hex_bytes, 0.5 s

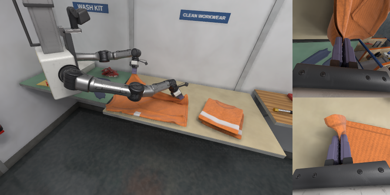R 329 660 985, 67 74 7, 11 0 -99, 4. L -82 552 1198, -7 93 -36, -17 -37 -91, 3. Base. Camera 1555, 3 57 82, 100 -5 0

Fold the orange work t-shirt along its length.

7F58387F67EB7F2820FFF7EC9708328497EC83DF12800800800
